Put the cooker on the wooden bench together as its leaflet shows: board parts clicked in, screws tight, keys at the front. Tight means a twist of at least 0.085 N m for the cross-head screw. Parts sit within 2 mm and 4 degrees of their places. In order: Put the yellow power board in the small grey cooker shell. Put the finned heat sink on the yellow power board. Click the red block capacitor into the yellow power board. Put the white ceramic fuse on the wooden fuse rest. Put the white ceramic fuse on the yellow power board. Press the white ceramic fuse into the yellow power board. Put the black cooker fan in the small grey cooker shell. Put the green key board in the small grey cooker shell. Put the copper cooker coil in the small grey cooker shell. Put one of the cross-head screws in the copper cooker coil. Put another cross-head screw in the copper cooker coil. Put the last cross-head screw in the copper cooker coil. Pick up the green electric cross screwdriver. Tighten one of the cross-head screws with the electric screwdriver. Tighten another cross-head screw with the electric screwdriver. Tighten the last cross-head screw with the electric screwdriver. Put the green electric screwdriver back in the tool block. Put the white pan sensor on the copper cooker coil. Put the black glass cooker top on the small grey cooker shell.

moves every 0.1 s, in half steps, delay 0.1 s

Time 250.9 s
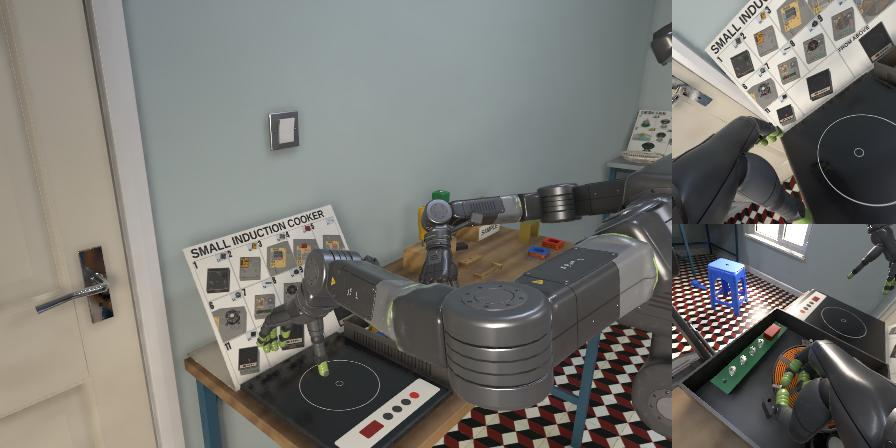C518 R570634510534592481451500413000t518535606i519554608m507544567r490541560l478540554e640584546 L486620440500600500570500429096t515512623i521394624m504394625r487393622l472396602e541560355

hold
R504498501509510503500
R507496501519520507500e532482528
R507492501524526509500
R508492500524526509500
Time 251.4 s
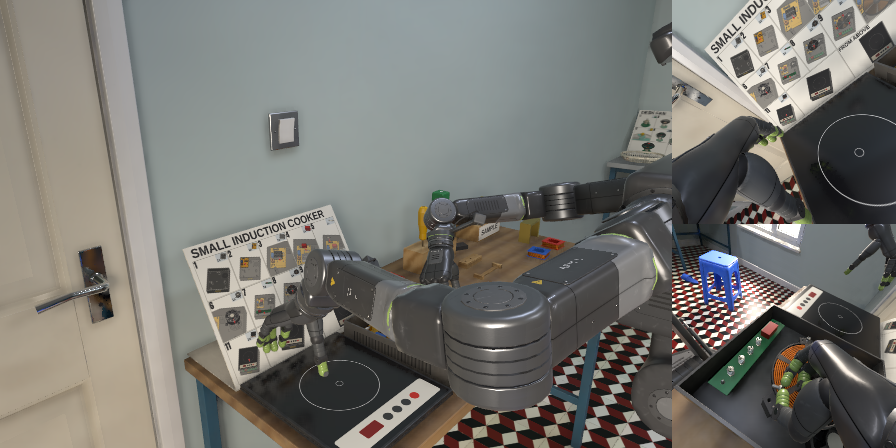C518 R570635511531594485445505417000t518535606i519554608m507544567r490541560l478540555e643583548 L486620440500600500570500429096t515512623i521394624m504394625r487393622l472396602e541560355

R507494498523526508500
R506494500526526508500
R506494500526526508500
R507494501524526509500
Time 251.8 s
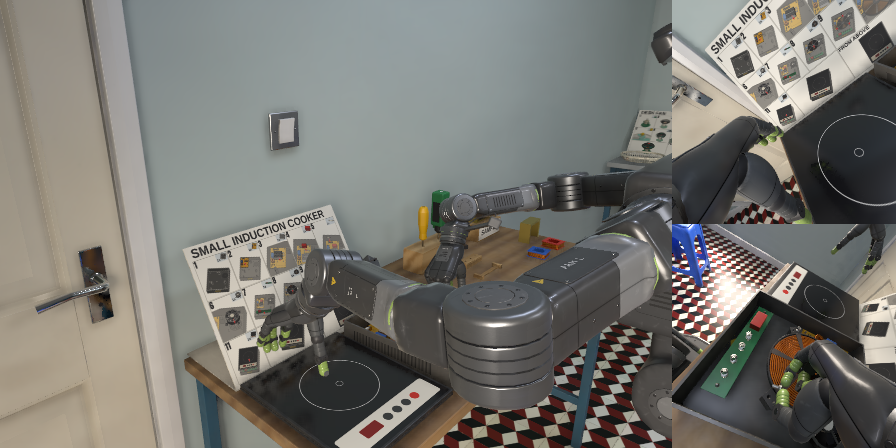C518 R571634511523597499428516432000t518535606i519554608m507544567r490541560l478540555e650577555 L486620440500600500570500429096t515512623i521394624m504394625r487393622l472396602e541560355

R507494498523526508500
R507494498524526509500
R507494498526526508500
R506496500524526507500
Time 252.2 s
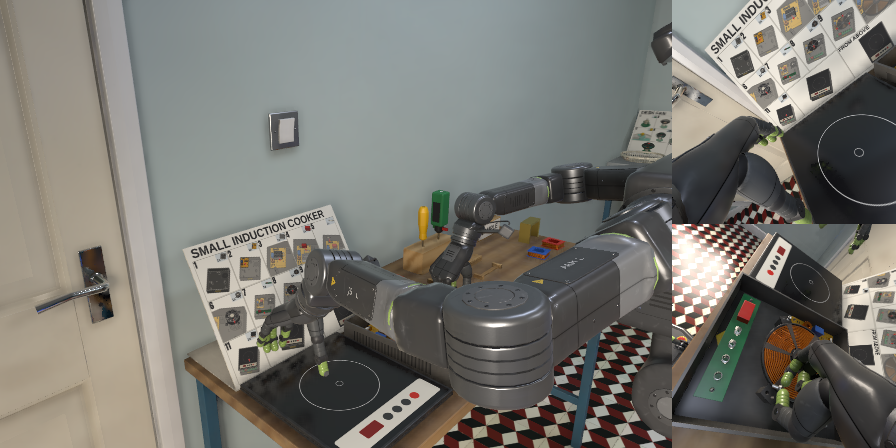C518 R572633511517598511416520449000t518535606i519554608m507544567r490541560l478540555e651573556 L486620440500600500570500429096t515512623i521394624m504394625r487393622l472396602e541560355

R506496500524526507500
R506496500524526509500t500503499i500497498e483482495
R504494499524526509500
R504496499523528508500l501501499
